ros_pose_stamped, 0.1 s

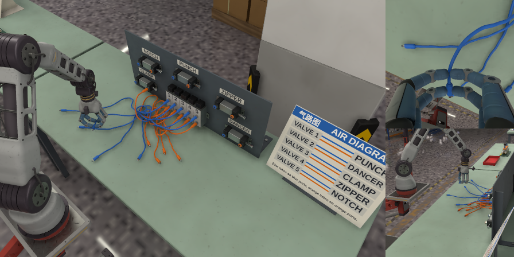R 680 224 86, -10 -6 -99, 60 -80 -1, 1, tips 18 -9 130, 18 8 129, -18 11 131, -18 -12 131. Base. Camera 278 -740 1089, 50 45 -74, 65 -76 -2
pose: {position: {x: 0.6803, y: 0.2241, z: 0.0858}, orientation: {x: 0.948, y: 0.314, z: -0.058, w: 0.015}}
gripper: {position: 0.0007}
thumb: {thumb_x: 0.0183, thumb_y: -0.0086, thumb_z: 0.1296}
index: {index_x: 0.0184, index_y: 0.0081, index_z: 0.1291}
middle: {middle_x: -0.0184, middle_y: 0.0111, middle_z: 0.1309}
ring: {ring_x: -0.0184, ring_y: -0.0122, ring_z: 0.1307}
base: {forward: 0.0000, left: 0.0000, turn_left: 0.000}

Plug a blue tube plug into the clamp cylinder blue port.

pose: {position: {x: 0.7162, y: 0.2408, z: 0.1138}, orientation: {x: 0.848, y: 0.526, z: -0.053, w: 0.028}}
gripper: {position: 0.0000}
thumb: {thumb_x: 0.0183, thumb_y: 0.0024, thumb_z: 0.1216}
index: {index_x: 0.0184, index_y: -0.0089, index_z: 0.1181}
middle: {middle_x: -0.0184, middle_y: -0.0089, middle_z: 0.1169}
ring: {ring_x: -0.0184, ring_y: 0.0088, ring_z: 0.1167}
